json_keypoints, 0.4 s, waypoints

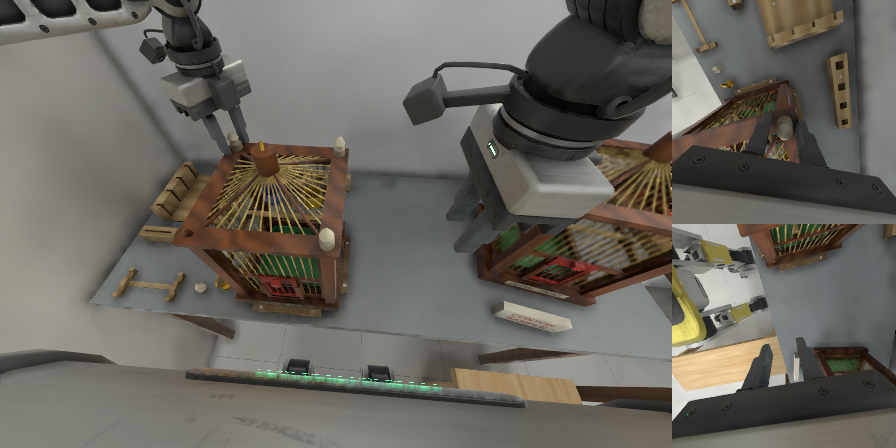R 269 -132 333, 0 -1 -100, 100 -2 0, 34. L 469 224 292, 0 0 -100, 86 -52 0, 34. Base. Head 4 55. Camera 112 5 549, 57 4 -82, 7 -100 0
{"right": {"points": [268.9, -131.2, 452.8, 241.8, -131.5, 332.9, 295.7, -132.4, 332.8]}, "left": {"points": [469.1, 224.3, 412.2, 492.4, 210.3, 292.3, 446.6, 238.0, 292.1]}, "base": [0.0, 0.0, 0.000], "head": [0.070, 0.958]}

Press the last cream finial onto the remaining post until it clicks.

{"right": {"points": [268.4, -132.3, 452.7, 242.3, -131.5, 332.7, 295.2, -132.5, 332.8]}, "left": {"points": [463.7, 228.6, 478.0, 486.4, 214.7, 357.9, 440.6, 242.4, 358.0]}, "base": [0.1, 0.0, 0.000]}
